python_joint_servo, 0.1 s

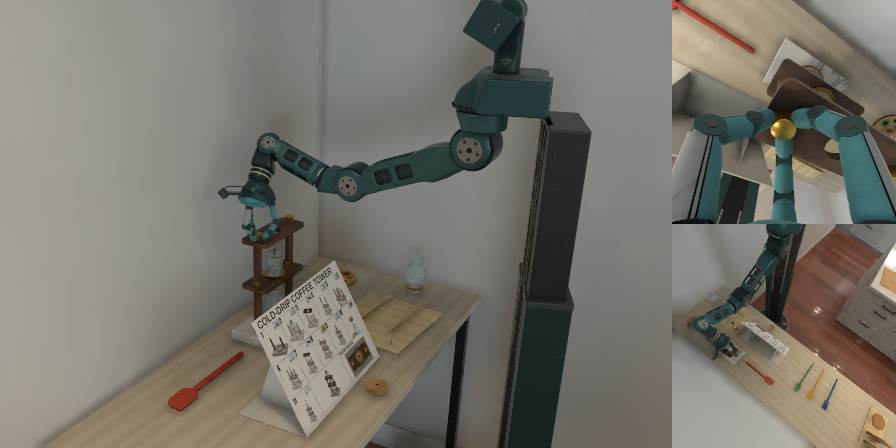R joints 18 60 50 42 -105 102, 643 -114 329, 0 0 -100, -31 -95 0, 19, tips 0 -19 150, 15 9 150, -15 9 150. Torso joints 756. Base. Camera 153 1765 1094, 13 -93 -35, -99 -15 3
arm.servo_j([0.322, 1.039, 0.868, 0.725, -1.835, 1.786])
arm.gripper.move(0.019)
arm.move_thumb(0.000, -0.019, 0.150)
arm.move_index(0.015, 0.009, 0.150)
arm.move_middle(-0.015, 0.009, 0.150)
torso.move(0.756)
base.move(0.000, 0.000, 0.000)

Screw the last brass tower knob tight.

arm.servo_j([0.311, 0.921, 1.131, 0.623, -1.685, 2.208])
arm.gripper.move(0.004)
arm.move_thumb(0.000, -0.001, 0.140)
arm.move_index(-0.009, -0.005, 0.133)
arm.move_middle(0.009, -0.005, 0.133)
